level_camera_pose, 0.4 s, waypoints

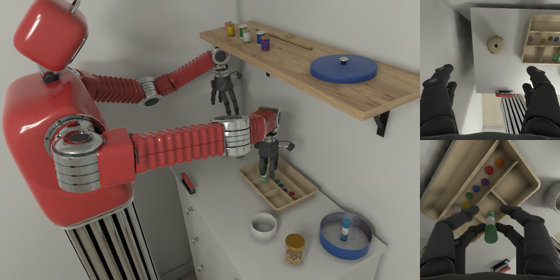R 144 796 961, 0 100 0, -32 0 -95, 36, tips 18 -26 147, 18 26 147, -18 15 144, -18 -13 143. L -4 649 1228, 0 100 0, 44 0 -90, 126, tips 18 74 147, 18 -74 147, -18 -74 147, -18 74 147. Camera 902, -6 55 83, 99 10 0
R536699490500600500468500405036t500500500i500500500m500500500r500500500 L499662557500600500544500410126t500500500i500500500m500500500r500500500

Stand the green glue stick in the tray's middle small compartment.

R536705490500600500468500405036t500499500i500501500m500484493r500515493
